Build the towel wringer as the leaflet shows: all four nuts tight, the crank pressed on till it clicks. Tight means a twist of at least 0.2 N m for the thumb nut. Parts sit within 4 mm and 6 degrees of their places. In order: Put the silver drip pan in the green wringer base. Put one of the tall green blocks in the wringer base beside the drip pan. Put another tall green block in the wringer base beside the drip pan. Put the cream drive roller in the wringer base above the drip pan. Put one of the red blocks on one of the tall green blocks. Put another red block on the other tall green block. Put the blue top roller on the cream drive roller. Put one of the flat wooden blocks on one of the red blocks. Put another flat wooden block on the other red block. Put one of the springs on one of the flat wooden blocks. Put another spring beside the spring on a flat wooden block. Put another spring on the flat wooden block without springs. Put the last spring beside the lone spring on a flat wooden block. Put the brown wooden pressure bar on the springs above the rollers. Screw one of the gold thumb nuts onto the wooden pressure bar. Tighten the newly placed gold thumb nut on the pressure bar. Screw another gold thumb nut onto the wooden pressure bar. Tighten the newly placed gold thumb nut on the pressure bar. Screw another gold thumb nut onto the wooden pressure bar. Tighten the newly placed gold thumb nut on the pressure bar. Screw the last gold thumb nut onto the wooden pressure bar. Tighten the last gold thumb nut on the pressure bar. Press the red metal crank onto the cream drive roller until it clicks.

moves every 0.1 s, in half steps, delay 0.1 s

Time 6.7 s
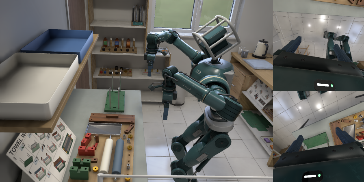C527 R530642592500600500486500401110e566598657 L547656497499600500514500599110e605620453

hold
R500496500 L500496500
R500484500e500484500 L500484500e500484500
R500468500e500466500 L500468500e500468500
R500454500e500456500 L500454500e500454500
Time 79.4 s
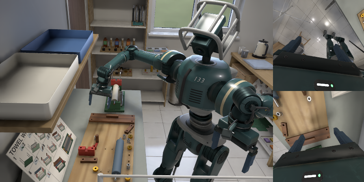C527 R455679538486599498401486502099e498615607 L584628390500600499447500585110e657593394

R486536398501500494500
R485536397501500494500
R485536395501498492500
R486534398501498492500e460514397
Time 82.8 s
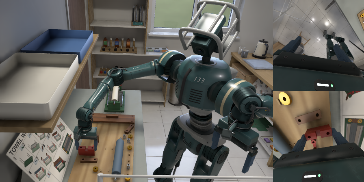C527 R447707481501600501400501501084e479630546 L584629390500600499447500585110e657593394

R521418562500500504500
R526434579502498505500
R529446587502498505500
R531456593500498504500
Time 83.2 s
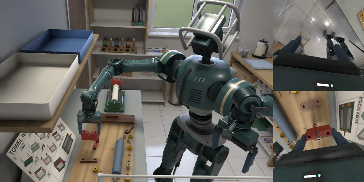C527 R451689493497600501400497500084e477621562 L584629390500600499447500585110e657593394

R532458595500498504500
R531462597502500505500
R529462598502500505500
R529462598501498503500
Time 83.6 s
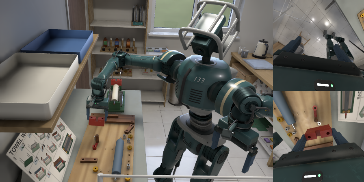C527 R457680513493600501400493499084e483616583 L584628390500600500447500585110e657593394

R527460597501498503500
R525460596
R522458597501500498500
R520456598500498496500
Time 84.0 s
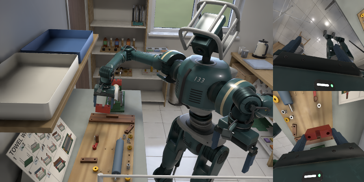C527 R463672533490600501400490498084e494614603 L584628390500600500447500585110e657593394

R518456598500498496500
R518458598501500494500
R516458597501500494500
R517460599501498494500e573508543
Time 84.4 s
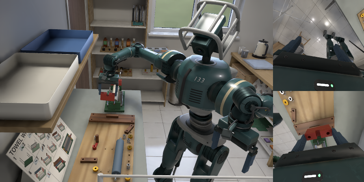C527 R467663554494600501400494497084e510613617 L584628390500600499447500585110e657593394

R516464601500498496500e573516539 Le500500500
R515474603500500496500
R514484601498500495500
R514496592501500494500
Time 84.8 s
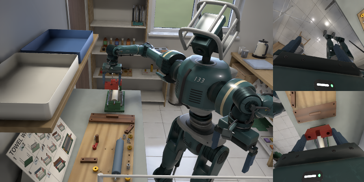C527 R471656575497600501400497496084e525616625 L584628390500600499447500585110e657593394

R511504575500500496500
R505504544
hold
R500498500
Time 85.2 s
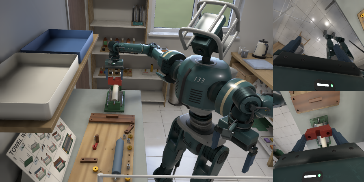C527 R473656590501600500400501496084e535617629 L584628390500600499447500585110e657593394

hold
hold
R500500500
R500506500
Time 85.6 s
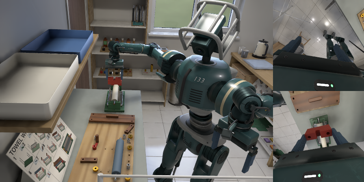C527 R473656590501600500400501496084e535617629 L584628390500600499447500585110e657593394

R500516500
R500522500
R500520500
R500518500e504504502
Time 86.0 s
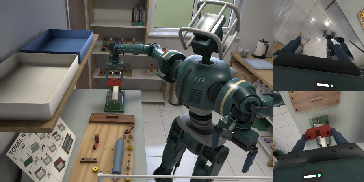C527 R473660591501600500400501496084e536616629 L584628390500600499447500585110e657593394

R500516500e502504501
R500516500e501506498
R500516500
R501520498
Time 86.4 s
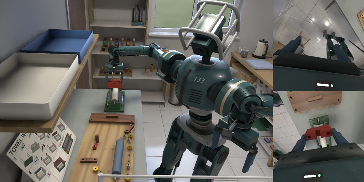C527 R473663591501600500400501496084e536617629 L584628390500600499447500585110e657593394

R503524499
R500516500
R500506500
R500500500
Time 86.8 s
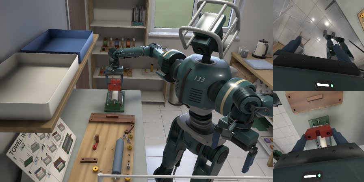C527 R473668591501600500400501496084e537617629 L584629390500600499447500585110e657593394

hold
hold
R500536500
R501574498
R501592498e496498500
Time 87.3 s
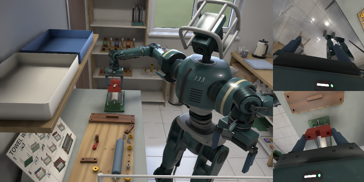C527 R473673590501600500400501496084e537617629 L584629390500600499447500585110e657593394

R500586500e492500499
R500560500e492502499
R500530500502500501500e493502497
R500514500
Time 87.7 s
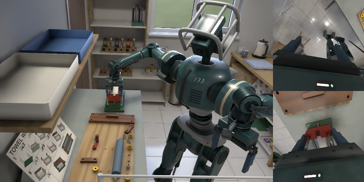C527 R473689590501600500400501496084e535616629 L584628390500600499447500585110e657593395

R501510498500500500512
hold
hold
hold
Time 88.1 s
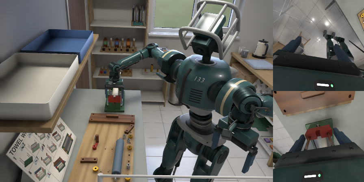C527 R473690590501600500400501496096e534617628 L584629390500600499447500585110e657593394

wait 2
R500454500
R500410500
R500390500
R502394495500500500460e504504502
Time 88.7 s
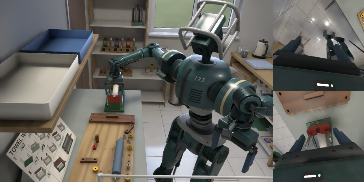C527 R473681590501600500400501496096e536616629 L584628390500600499447500585110e657593394

R505414463e482504496
R510442428e459502488
R513476403e444496484
R514504395501502498500
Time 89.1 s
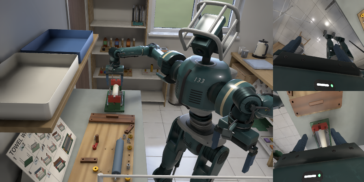C527 R474663583500600500400500496074e533617628 L585628390500600499447500585110e657593394

R515522393
R515526393
R516528395
R514530395497502501500
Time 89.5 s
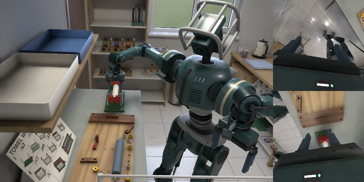C527 R477666560501600501400501497056e518614622 L584628390500600499447500585110e657593394

R514532395
R516534395
R514534395500502500500e418498420
R514534395e421498412
